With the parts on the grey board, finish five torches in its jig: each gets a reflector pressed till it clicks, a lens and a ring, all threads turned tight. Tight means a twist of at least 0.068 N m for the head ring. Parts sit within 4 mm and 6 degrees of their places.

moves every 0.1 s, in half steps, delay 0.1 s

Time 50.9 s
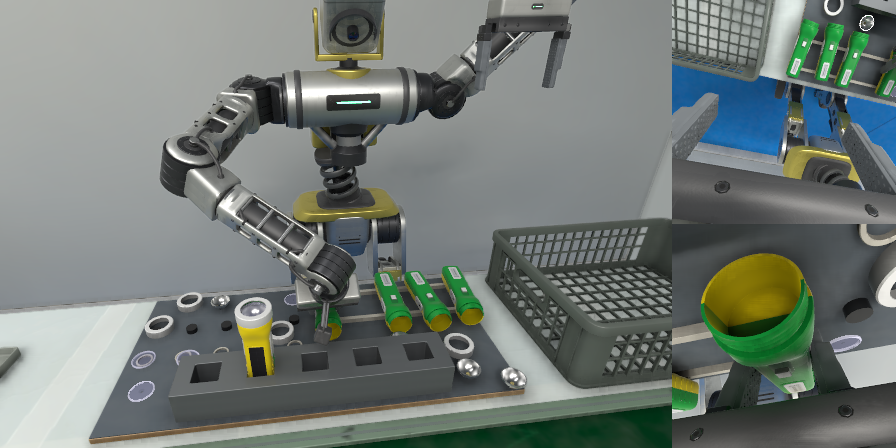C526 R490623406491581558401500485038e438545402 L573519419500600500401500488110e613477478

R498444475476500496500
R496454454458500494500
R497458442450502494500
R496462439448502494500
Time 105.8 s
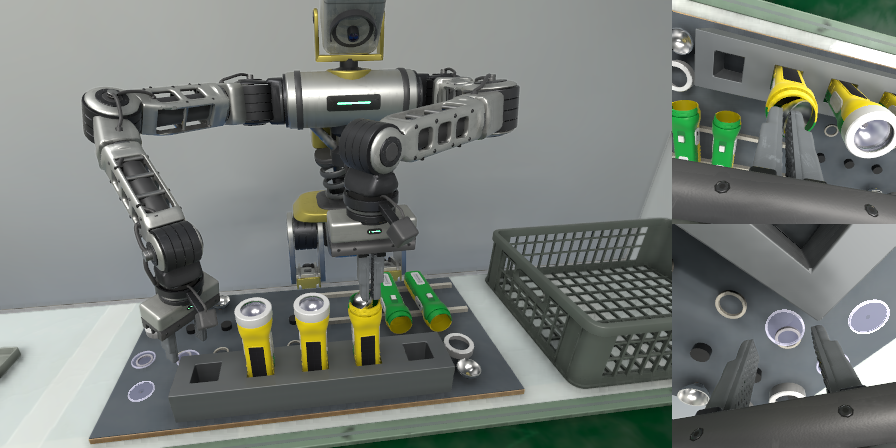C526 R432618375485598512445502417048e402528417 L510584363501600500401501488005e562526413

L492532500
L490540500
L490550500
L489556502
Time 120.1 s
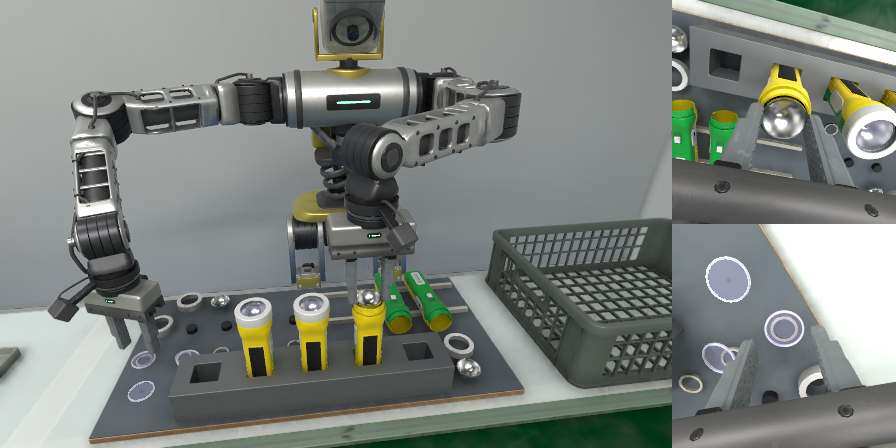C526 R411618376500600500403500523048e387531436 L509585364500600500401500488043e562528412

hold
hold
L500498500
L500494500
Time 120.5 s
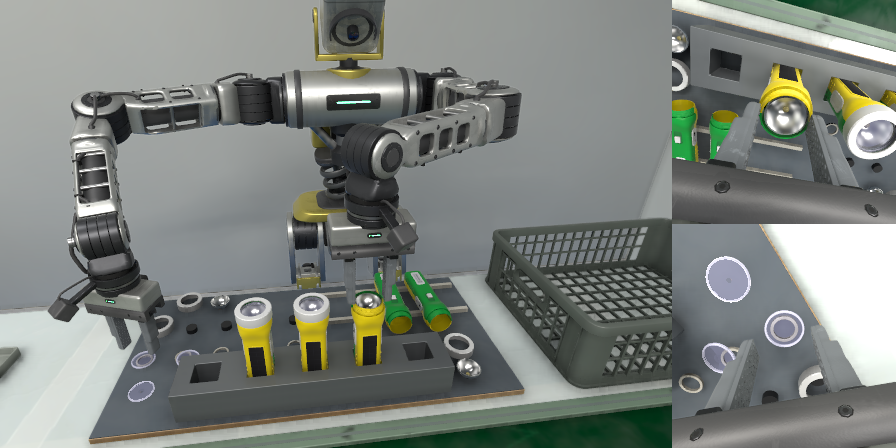C526 R411618376500600500403500523048e387531436 L509585364500600500401500488042e562528412

hold
hold
hold
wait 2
L500500500500500500465
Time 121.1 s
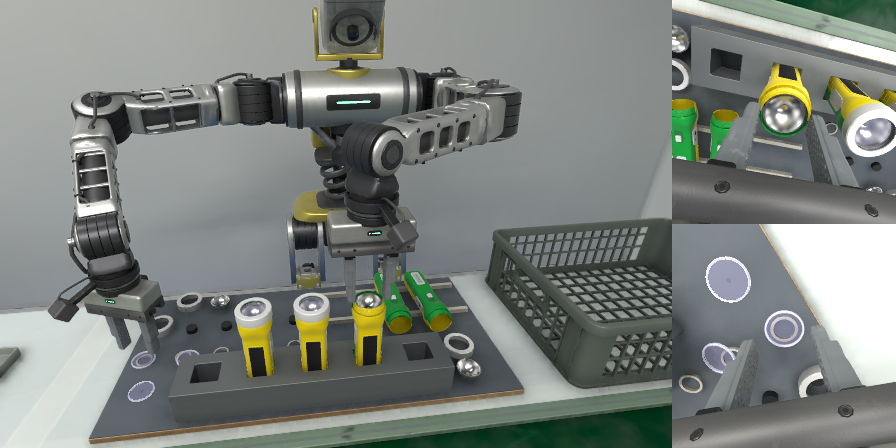C526 R411618375500600500403500523048e387531436 L509584364500600500401500488042e563528412

L499500498
hold
hold
hold
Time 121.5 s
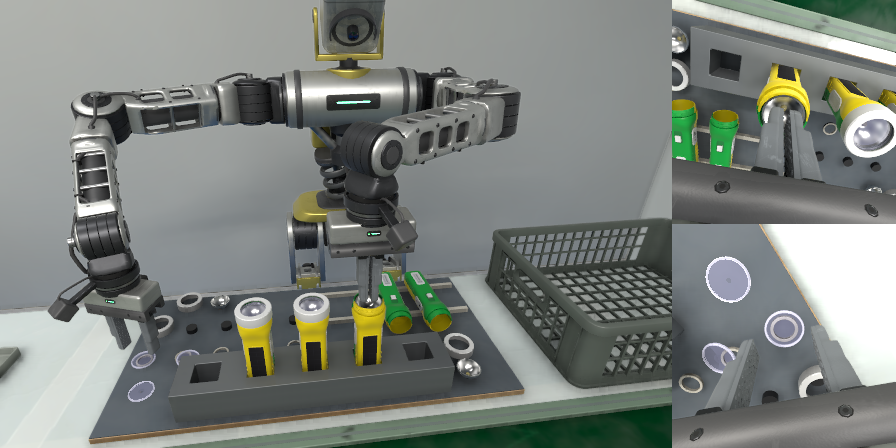C526 R411618375500600500403500523048e387531436 L509584364500600500401500489004e562528412

hold
L500504500
L500514500
L500526500
L500530500
L500526500
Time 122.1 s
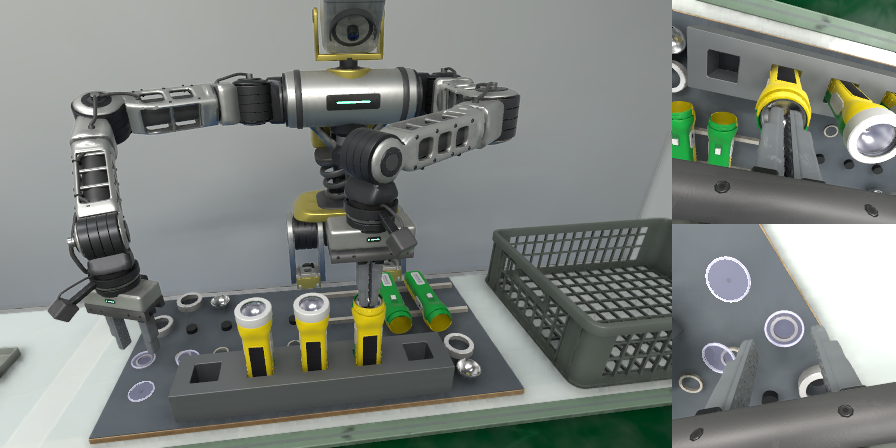C526 R411618375500600500403500523048e387531436 L509587364500600500401500488004e562529412

hold
L500522500
L500510500
L500500500
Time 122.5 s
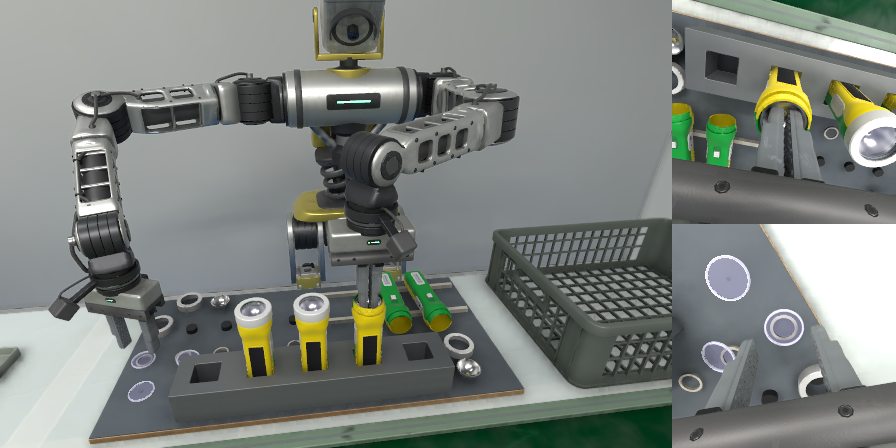C526 R411618376500600500403500523048e387531435 L509587364500600500401499488004e562530412

hold
L500494500500500500495
L500478500
L500468500
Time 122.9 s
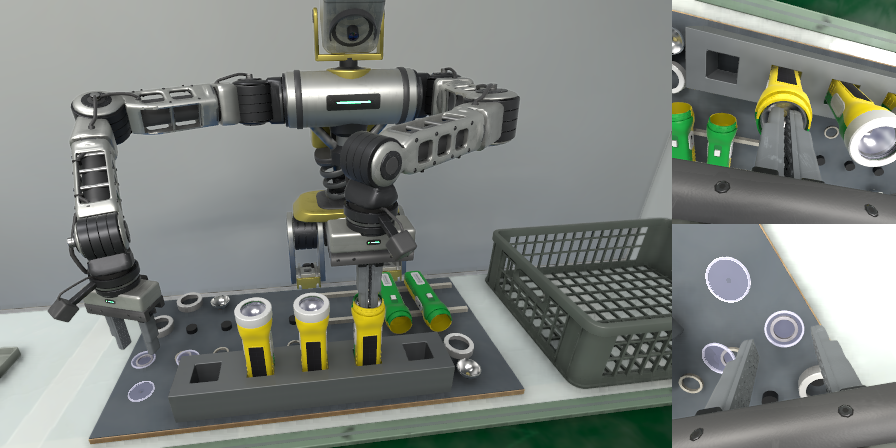C526 R411618376500600500403500523048e387531436 L509587364500600500401500488000e562529412

L500478500
hold
L500500500
hold
hold
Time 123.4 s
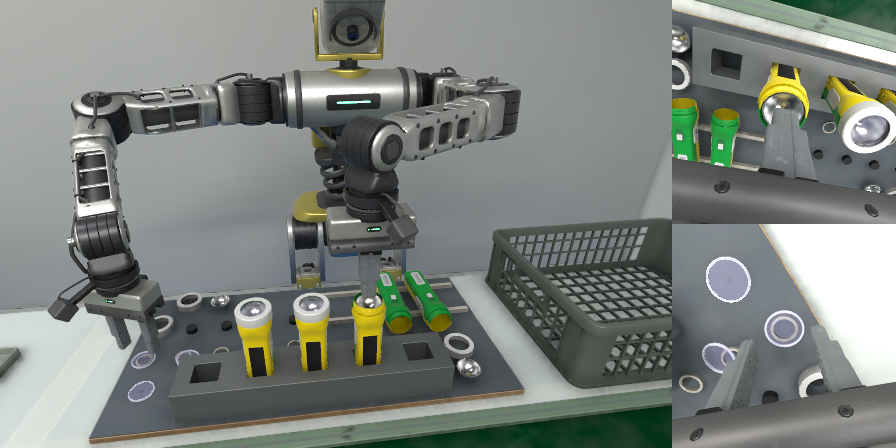C526 R411618375500600500403500523048e387531436 L509583364500600500401500489000e562527412

hold
R500516502
R500530502
R500536500500502502500
R500532500
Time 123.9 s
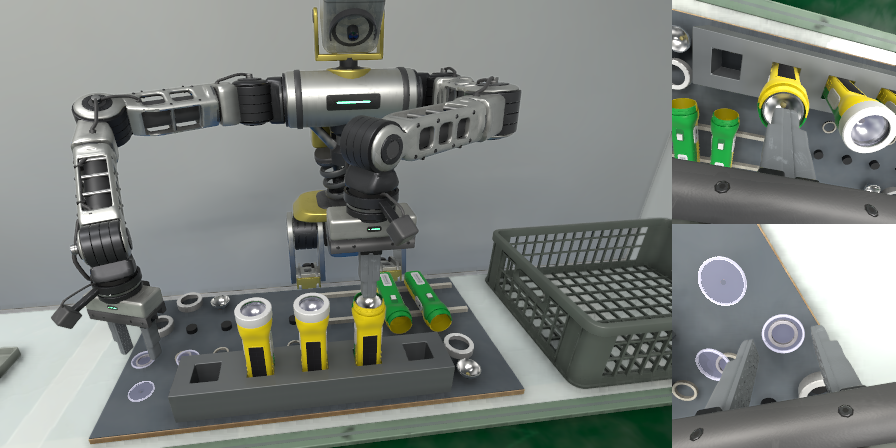C526 R411622376500600500403500523048e387532435 L509583364500600500401500488000e562527412

R500518500
hold
hold
R500500500500500500489
hold
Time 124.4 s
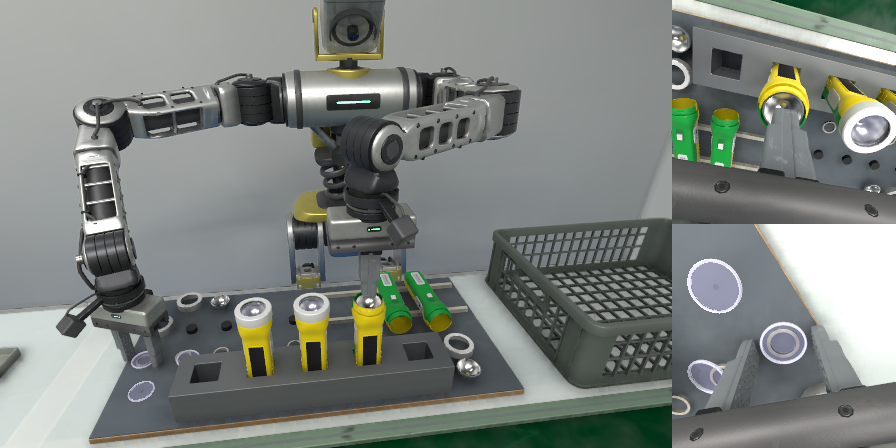C526 R411625376500600500403500524048e388534433 L509583364500600500401500488000e562527412

hold
hold
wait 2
R504476499 L510488502500486500500
R511448498e492476506 L519476505500466500500
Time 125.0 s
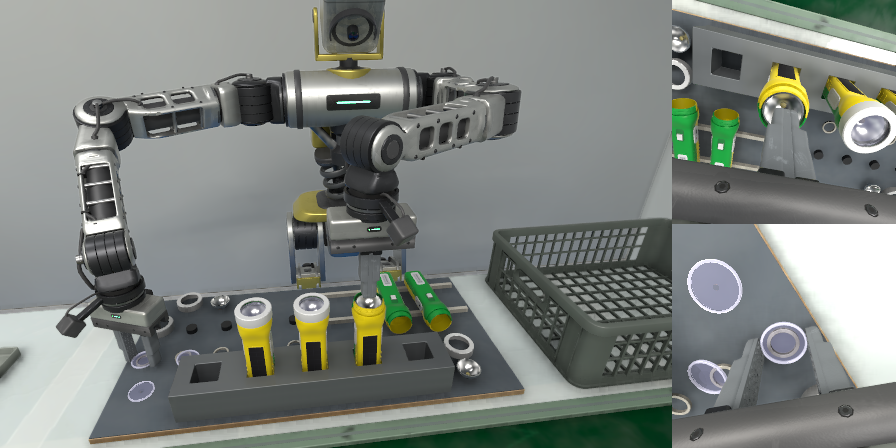C526 R411625376499600500403499524038e388534433 L509582364500600500401500487000e562527412

R528420496 L535472508500440500500
R546402496 L549474509500418500500
R555394494 L557478511500410500500
R555392492 L557484511500408500500
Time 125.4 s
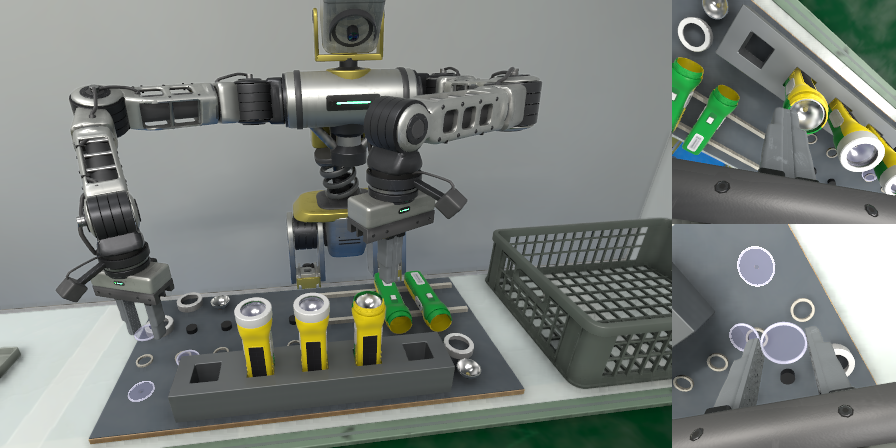C526 R419606375500600499403500524038e387528435 L518577365500600500419500442000e570524413

R557392493 L557492511500406500500
R559398493e517462481 L558500514502406500500
R567412493 L560502514502406500500e552490516
R578430492 L561504512500406498500
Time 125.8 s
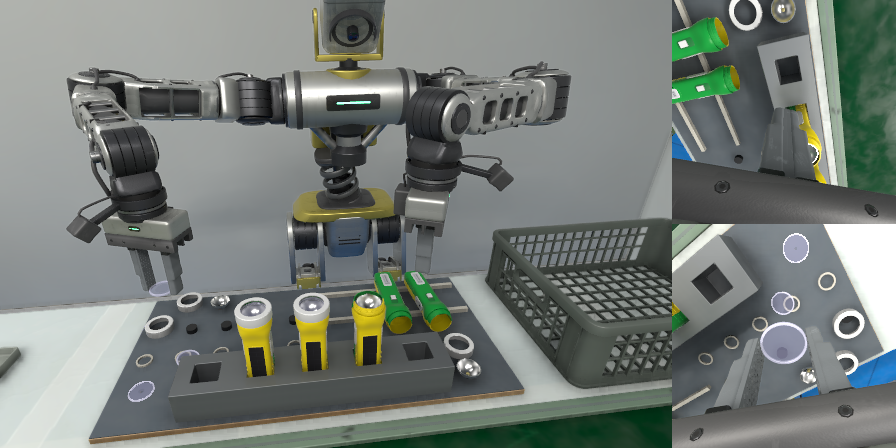C526 R431583373500600499403500524038e389521433 L530575368499600500476500403000e583522416

R591454488 L559504512500406500500
R602478487 L561506512500406500500
R612498487 L561506512500406500500
R618512487e578486438 L559504512500406500500
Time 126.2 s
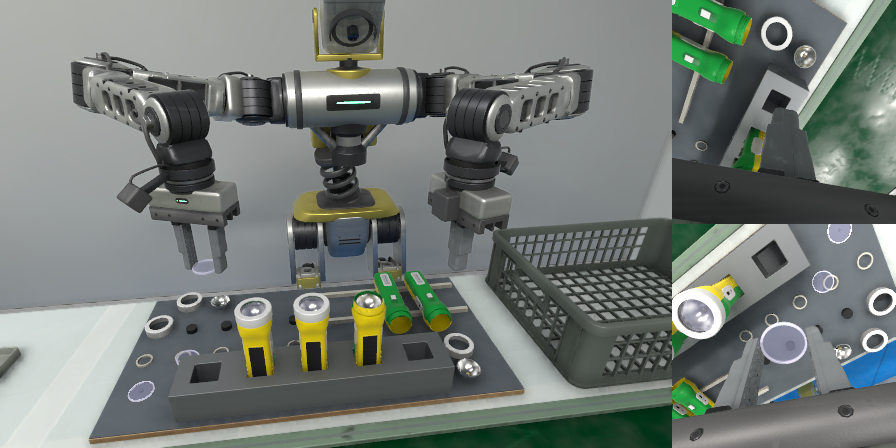C526 R452575371499600500403499524038e399515422 L544576371500600500545500411000e594521421

R621518485 L559504512502406500500
R619516485 L558506514502410500500
R620516487 L547504511500426500500
R620518487e602504458 L533502508500446500500
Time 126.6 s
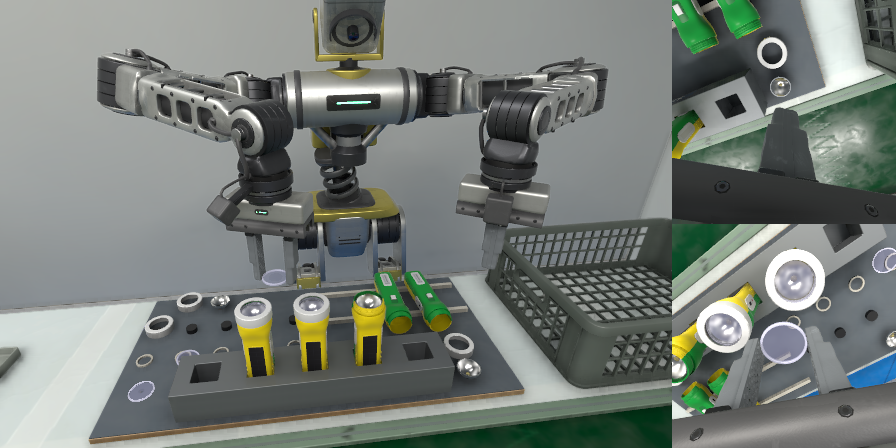C526 R478578367499600500403499524038e417514409 L557577374500600500591500459000e604521426

R618518487e604506467 L518500502500472498500
R612516487e602512475 L506500501500492498500
R589512490e584514485
R561508494e557512493
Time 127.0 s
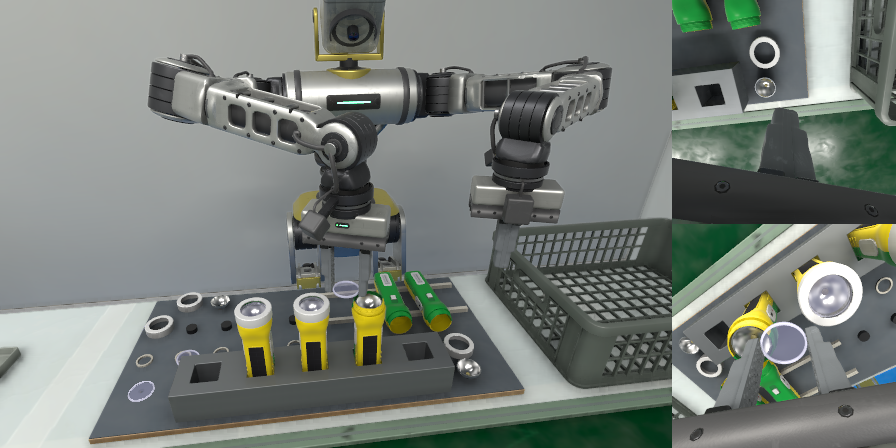C526 R503582365499600500403499524038e440516401 L560577374500600500597500477000e607521429

R530504495e530506497
R509502498
hold
hold
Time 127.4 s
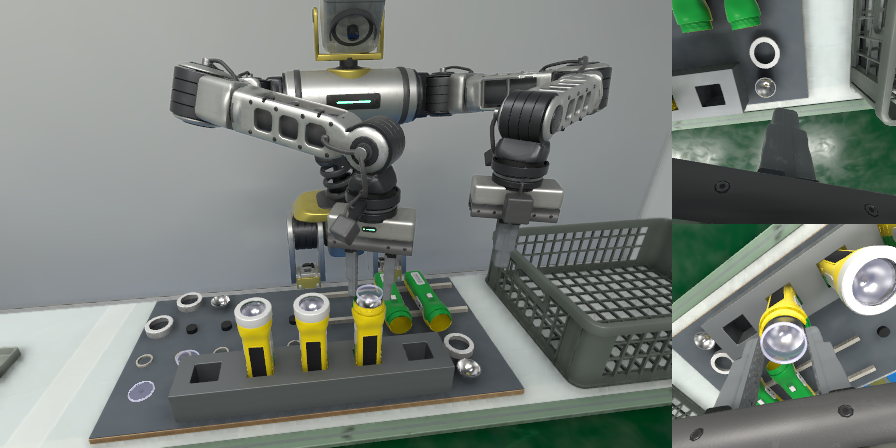C526 R509583364499600500403499524038e448517400 L560577374500600500597500476000e607521429

hold
R499506498500498498500
R499514498
R498512500
R498504500500500500509
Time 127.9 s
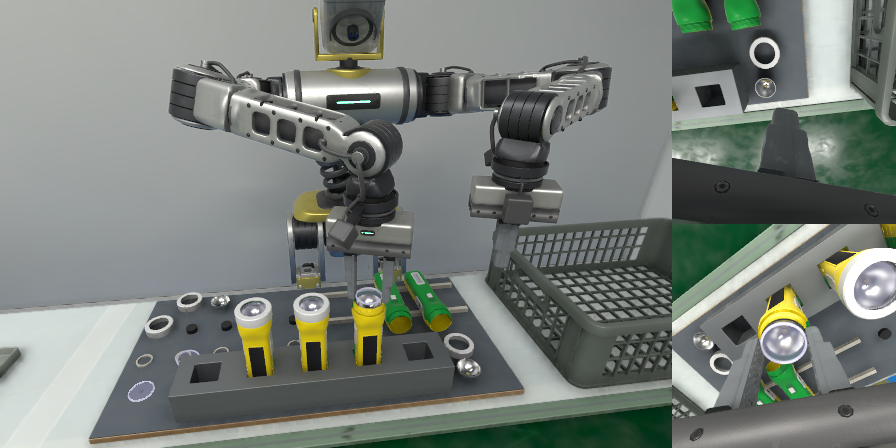C526 R509584364500600500403500523038e448518400 L560577374500600500597500476000e607521429

hold
hold
hold
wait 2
R500474500 L495526503500500500540
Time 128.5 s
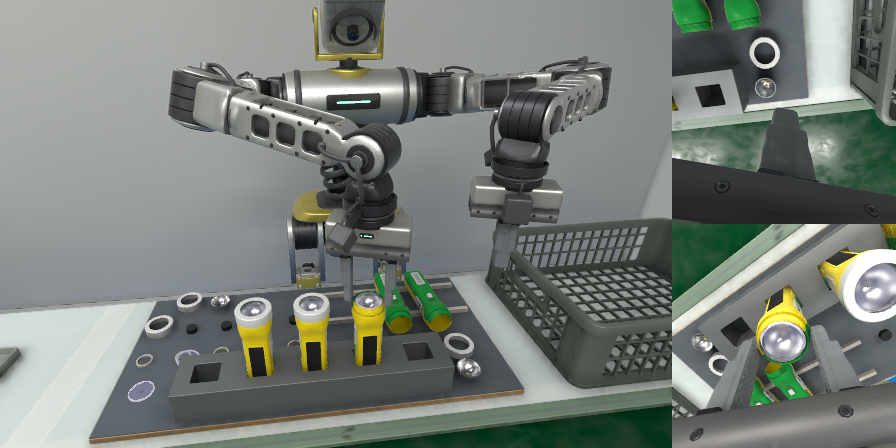C526 R509585364500600500403500523047e448519400 L560577374500600500597500476000e607521429

R493452504 L488558507500500500540
R458460523 L482590514500500500540
R418482544e405474519 L477610519500500500527
R397494556e386478529 L473620520e492548490
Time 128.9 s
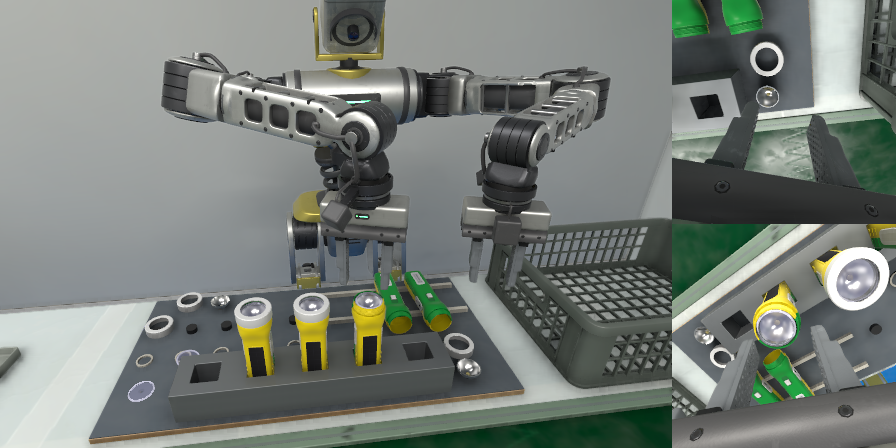C526 R505578366500600500403500523047e442515401 L558589376500600500597500476044e607526428

R391498561e384488539 L475616519
R391502563e388494548 L482594516
R391502563e392502557 L487566511
R391500561 L493532504
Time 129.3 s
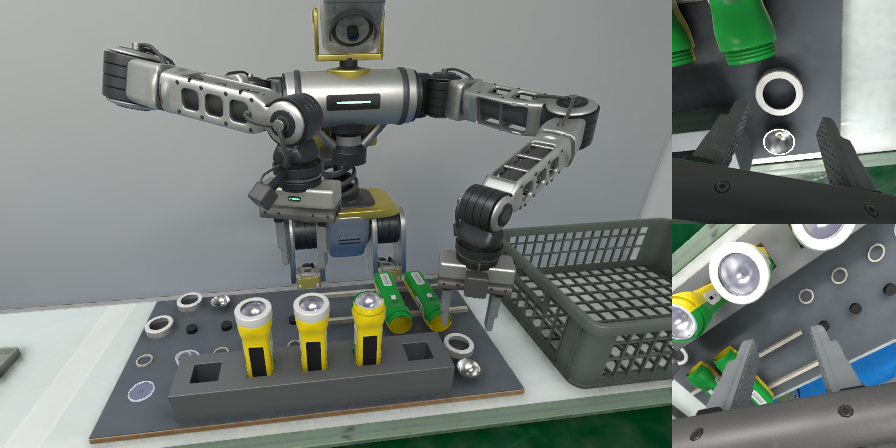C526 R482577378501600499403501523047e418512410 L552613380500600500597500476062e603537426

R394500557
R415502546
R443502532
R469502517 L502500500
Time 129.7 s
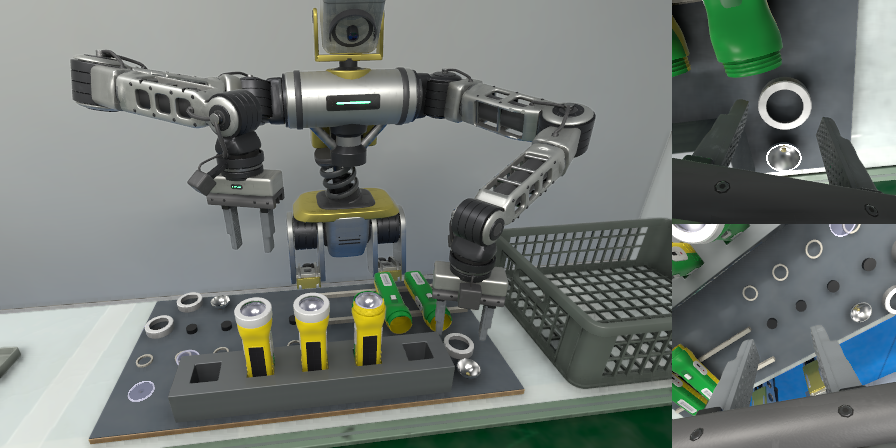C526 R461577391501600499403501523047e397515424 L551617381500600500597500476062e603539426

hold
L500500500
hold
L500502500
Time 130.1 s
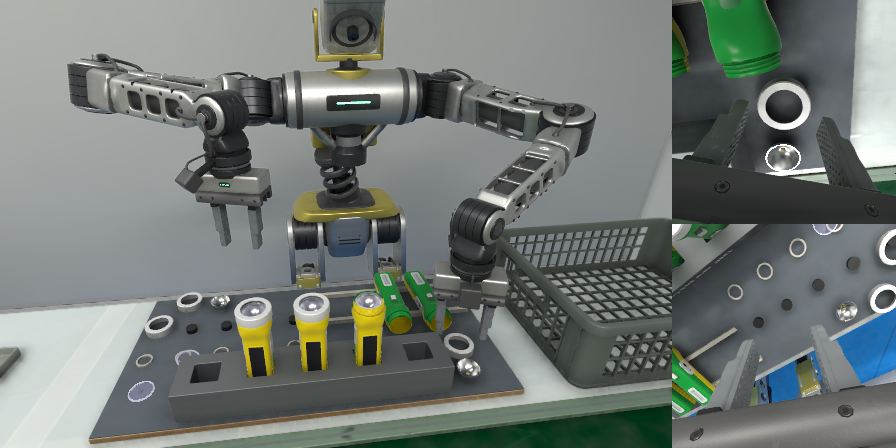C526 R457577393501600500403501523047e394516428 L552617381500600500597500476062e603539426

L500516500
L500530500
L500536500
L502530500
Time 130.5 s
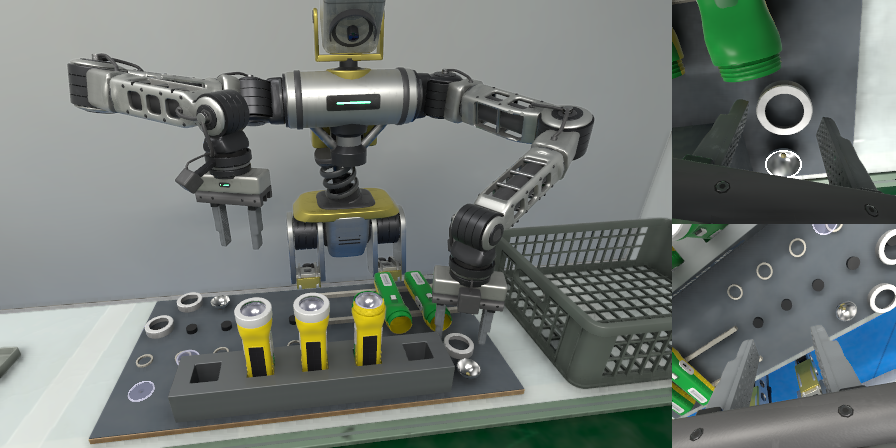C526 R457578393500600500403500523047e394516428 L552621381500600500597500476062e602541425

L500518502
L500506500
hold
L500500500500500500488
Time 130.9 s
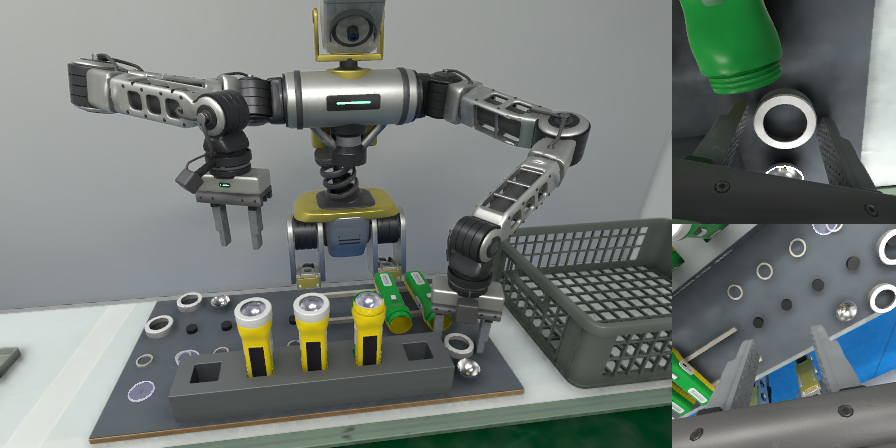C526 R457578393500600500403500523047e394516428 L552625381500600500597500476062e601543425

hold
L500500500
hold
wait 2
L500470502500490502500
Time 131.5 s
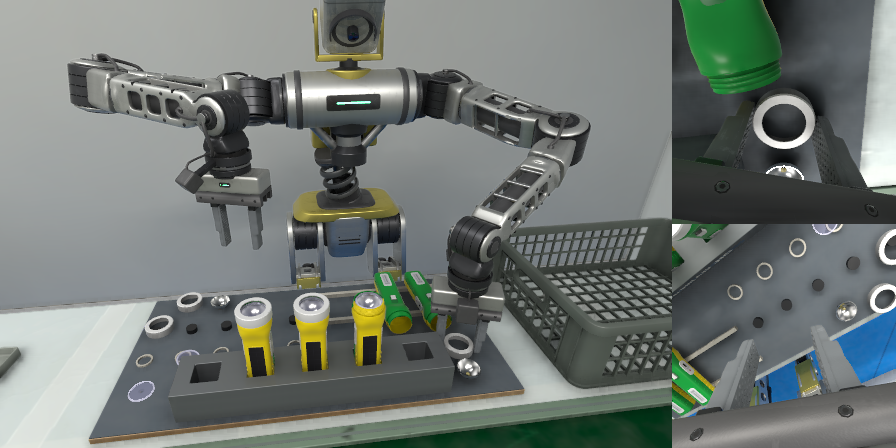C526 R457578393500600500403500523047e394516428 L552625381500600500597500476052e601543425

L499436504500476502500
L498402510499448504500
L494380517500420508500
L490374516502404511500e529442517
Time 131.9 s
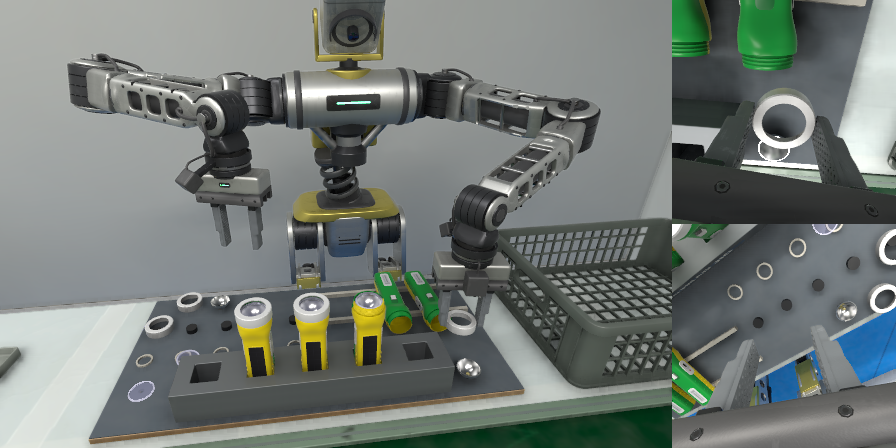C526 R457578393500600500403500523047e394516428 L551609382498600499600502505052e605537427

L481382510504400509500e510442509
R500500500e502494500 L458406494506400510500
Re502494499 L436432477506400512500
L412460457507402512500
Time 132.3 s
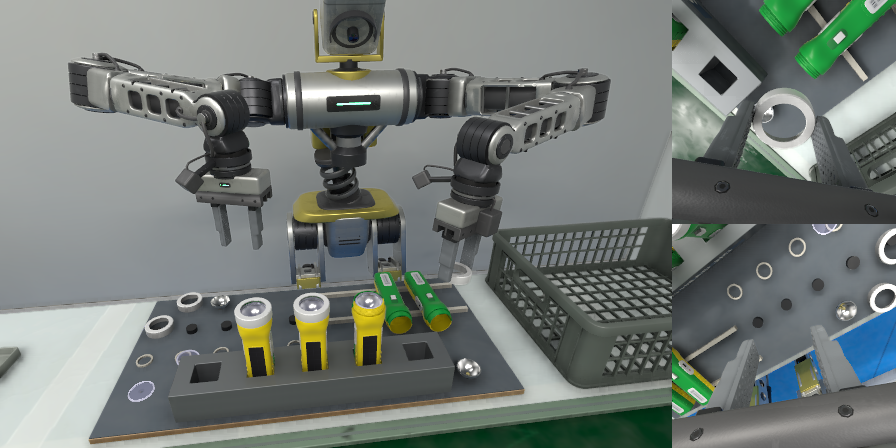C526 R457577393500600500403500523047e394516428 L545586383491600497569508571052e608526429

L394484442509402512500
L385496436511402513500
L387498437511406513500
L407500448508424510500
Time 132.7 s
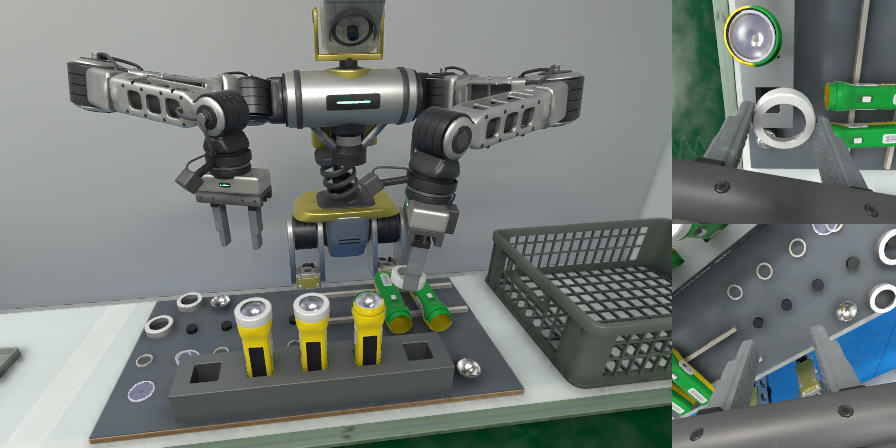C526 R457578393500600500403500523047e394515428 L522582371485599496503504600052e590523418

L433500462506446508500
L466500480503472505500
hold
L500502498
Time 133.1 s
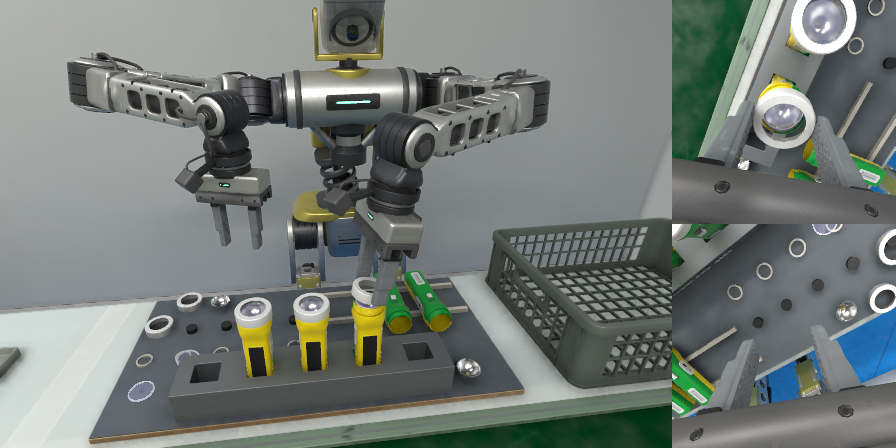C526 R457577393500600500403500523047e394515428 L509582364482598495469500595052e574524414

hold
hold
hold
L502506500
L502512500
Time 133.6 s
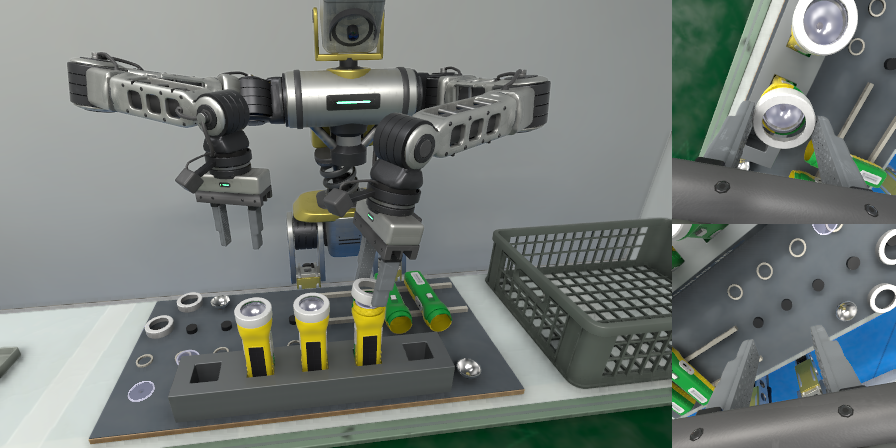C526 R457577393500600500403500523047e394515428 L509582364482598494470500595052e574525414

L498510500
L492504498
L492500498502500492500
L496502499506500483500
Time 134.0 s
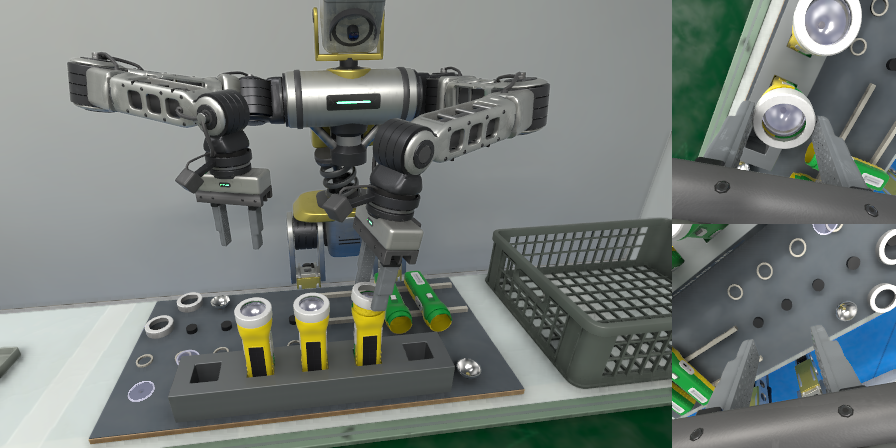C526 R457577393500600500403500523047e394515428 L509584364482598494470500595052e574525414

L498504500507500479500
L500504500507500479500
L504504501504500484500
L504506501502500492500
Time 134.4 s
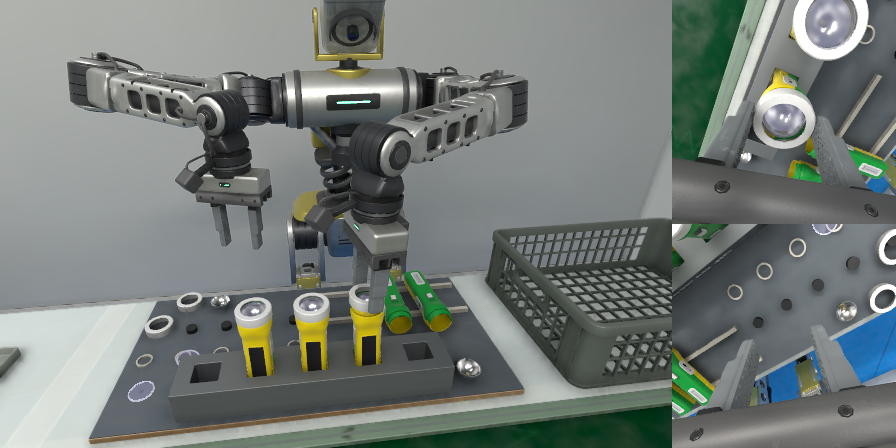C526 R457577393500600500403500523047e394515428 L509584363496600499470500595052e564524413

L504508501501500496500
L502510500
hold
hold
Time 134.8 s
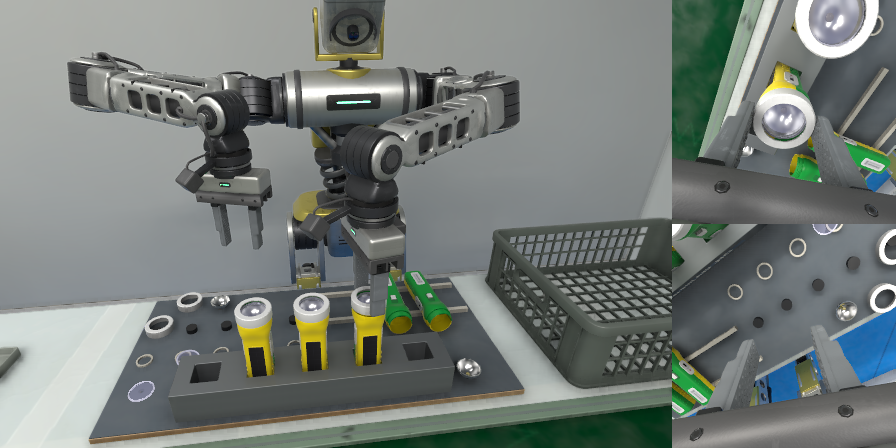C526 R457577393500600500403500523047e394515428 L509586364500600500470500595052e562525413

L500506500500544500500
L500506500500588500500
L500506500500606500500
L500506500500608500500
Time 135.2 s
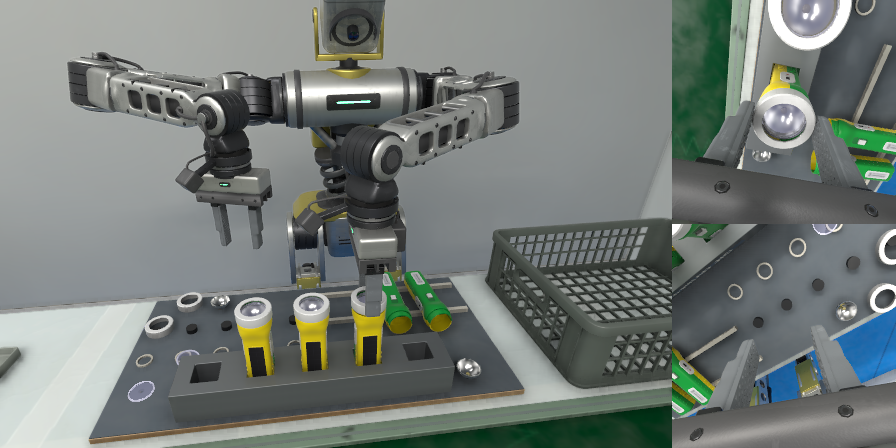C526 R457577393500600500403500523047e394515428 L509586364500600500501500600052e562525413

L500506500500608500500
L500506500500608500500
L500506500500608500500
L500506500500608500500
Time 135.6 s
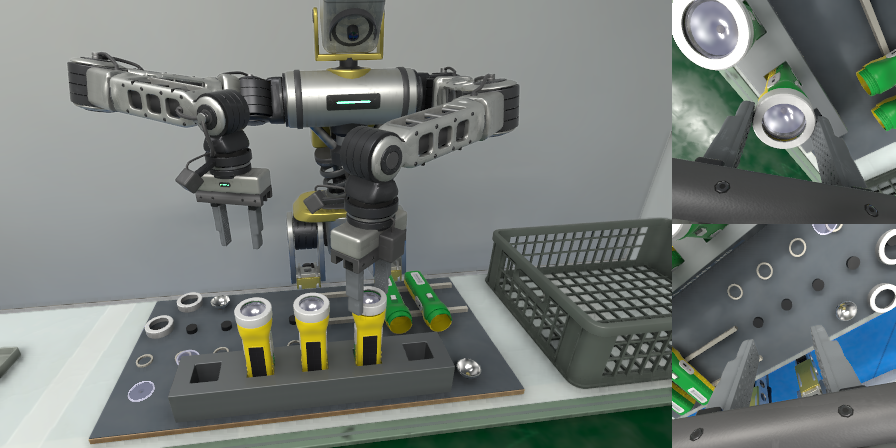C526 R457577393500600500403500523047e394515428 L509586364500600500573500569052e562526413

L500506500500610500500
L500506500500610500500
L500506500500608500500
L500504500500608500500
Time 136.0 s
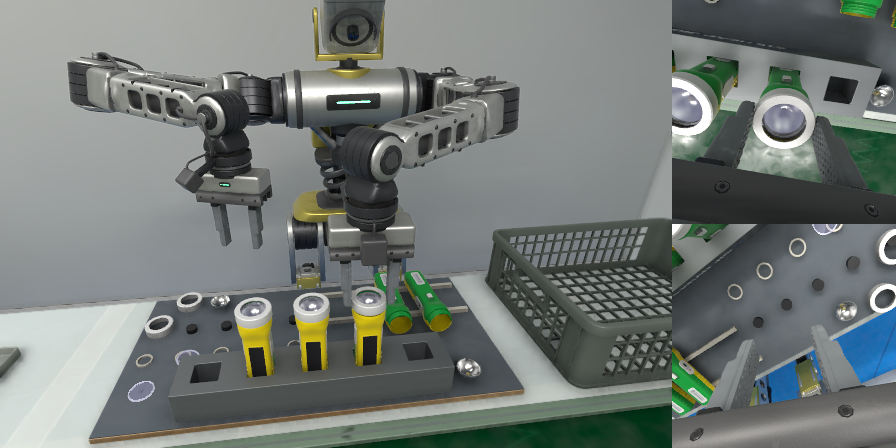C526 R457577393500600500403500523047e394515428 L509586364500600500600500504052e562527412

L500504500500608500500
L502504500500608500500
L502504500500608500500
L500504500500608500500
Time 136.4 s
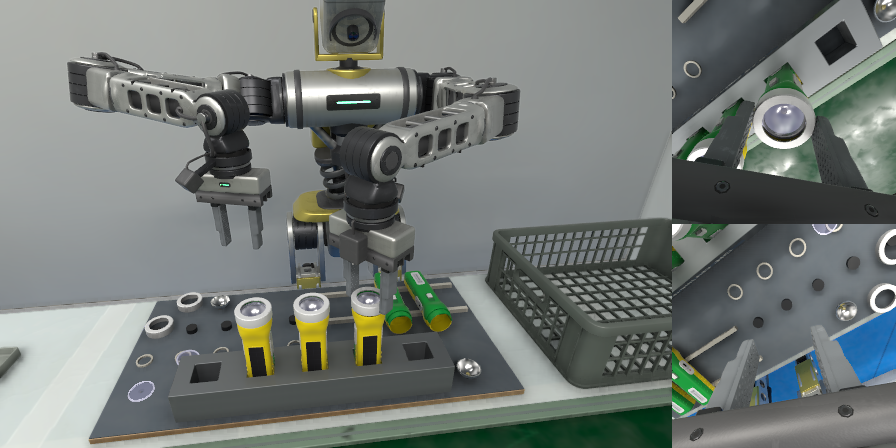C526 R457577393500600500403500523047e394515428 L509586364500600500565500424052e562527412

L500504500500608500500
L500504500500608500500
L502504500500608500500
L502504500500610500500
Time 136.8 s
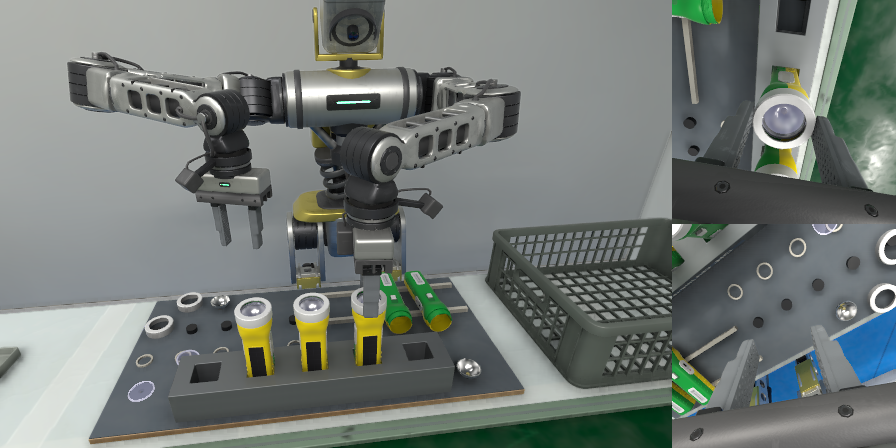C526 R457577393500600500403500523047e394515428 L509586364500600500491500400052e562528412

L500504500500610500500
L500504500500608500500
L500504500500608500500
L500504500500608500500
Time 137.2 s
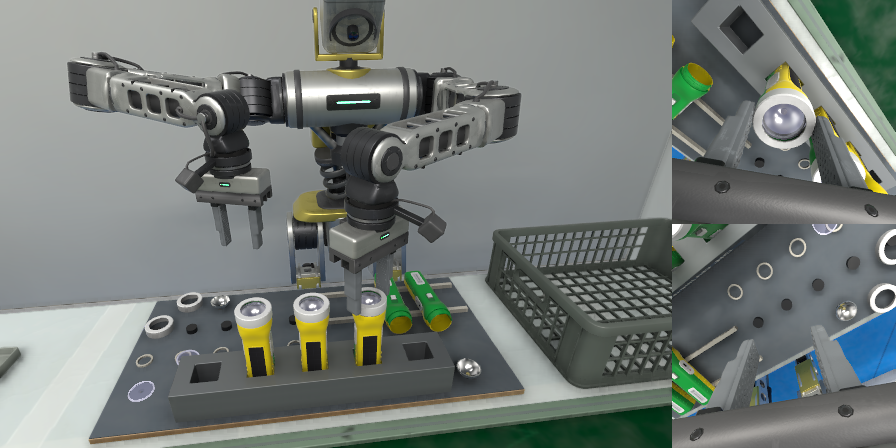C526 R457577393500600500403500523047e394515428 L509586364500600500421500438052e562528412

L500504500500608500500
L500504500500608500500
L500504500500608500500
L500504500500594500508
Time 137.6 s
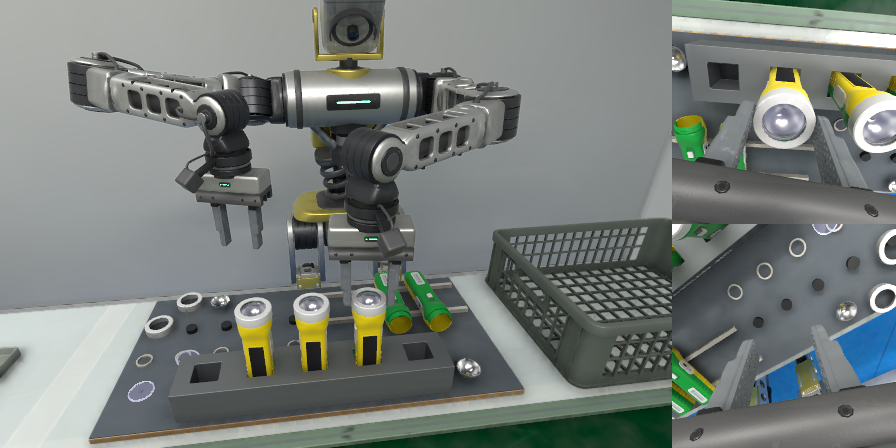C526 R457577393500600500403500523047e394515428 L509586364500600500401500514052e562529412

L500504500500522500500
L500504500500444500500
L500504500500408500500
L500504500500400500500
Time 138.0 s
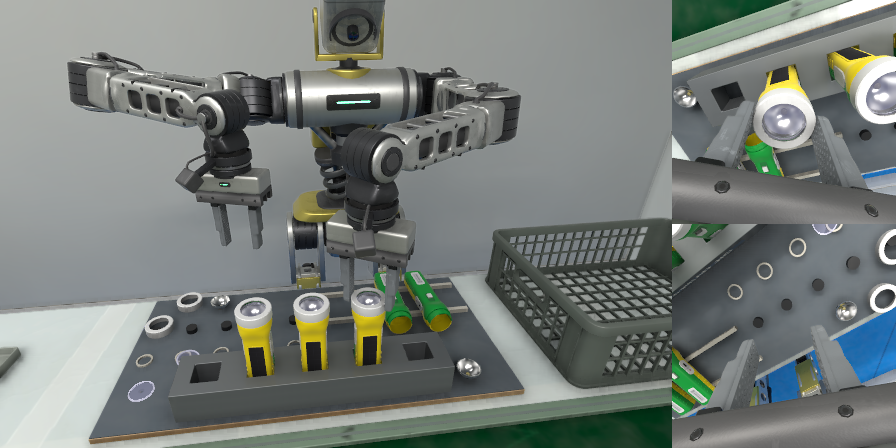C526 R457577393500600500403500523047e394515428 L509586364500600500405500532058e562529412

L500500500500400500500
L500500500500400500500
L500500500500400500500
L500500500500400500500
